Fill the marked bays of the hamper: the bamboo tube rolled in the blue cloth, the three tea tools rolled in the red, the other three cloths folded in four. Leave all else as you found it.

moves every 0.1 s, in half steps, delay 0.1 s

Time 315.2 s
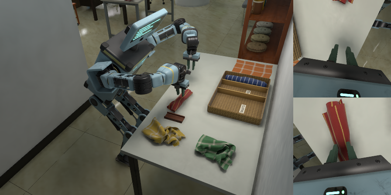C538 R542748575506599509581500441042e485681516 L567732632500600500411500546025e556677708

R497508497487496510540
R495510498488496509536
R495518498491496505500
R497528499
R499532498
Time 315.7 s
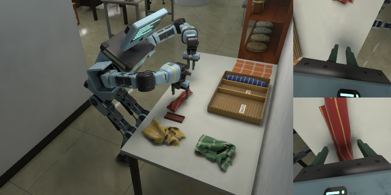C538 R541753574500600500583500444092e488682520 L567732632500600500411500546025e556677708

R499532498e505512502
R498530501e502510499
R498528501e502510499
R500518500
hold
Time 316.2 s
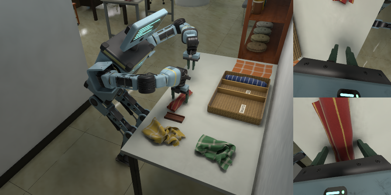C538 R541760574500600500583500444092e489685520 L567732632500600500411500546025e556678708

hold
hold
R502500499500500500486
R503502497500500500472
R505502496
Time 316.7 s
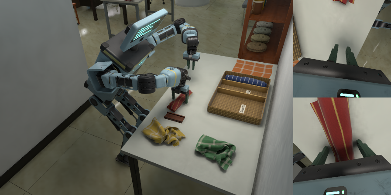C538 R541760574500600500583500444074e489685520 L567732632500600500411500546025e556678708

R505500496500500500476
R506500498
R506500498500500500497
R502500499500500500490
hold
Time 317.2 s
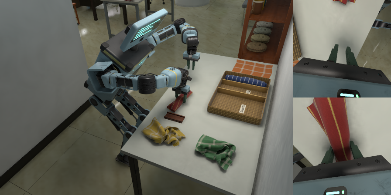C538 R543760573500600500583500444040e490686520 L567732632500600500411500546025e556678708

R500500500
hold
hold
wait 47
R500500500500500500490
hold
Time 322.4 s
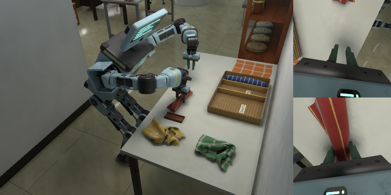C538 R543760573500600500583500444033e490686520 L567732632500600500411500546025e556678708

hold
hold
hold
hold
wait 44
R500500500500500500490
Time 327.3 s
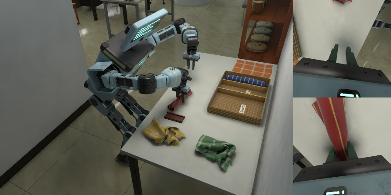C538 R543760573500600500583500444030e490686520 L567732632500600500411500546025e556678708

hold
hold
hold
R500500500500500500490
hold
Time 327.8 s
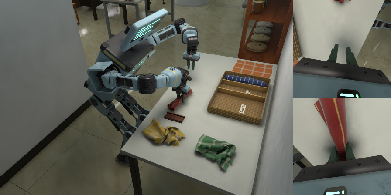C538 R543760573500600500583500444017e490686520 L567732632500600500411500546025e556678708

R500500500500500500491
R500500500500500500491
R500500500500500500491
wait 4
R500496500
R500492500
R500490500
R500490500
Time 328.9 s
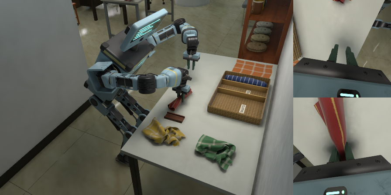C538 R543759573500600500583500444017e489685520 L567732632500600500411500546025e556678708

R500490500
R500488500
R503480501
R505474502
R506470504
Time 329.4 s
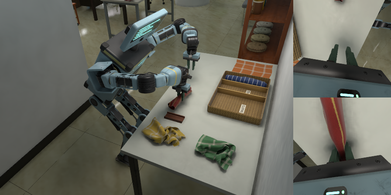C538 R543755573500600500583500444017e489683520 L567732632500600500411500546025e556678708

R508470503
R508470503
R506472504
R503482503
hold
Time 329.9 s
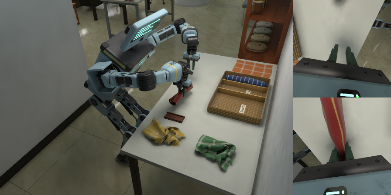C538 R545748574500600500583500444017e489680522 L567732632500600500411500546025e556678708

hold
hold
R502488493500512500500e496484501
R502478484500522500500
R504474477500526500500
R505480474500526500500
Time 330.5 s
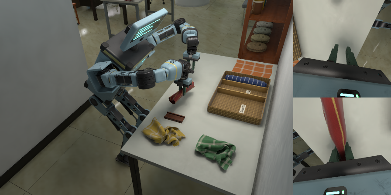C538 R545745572500600500576500435017e488677521 L567732632500600500411500546025e556677708

R507480469500526500500
R508482465500526500500
R509484462500526500500
R509486458500526500500
R510486453500526500500
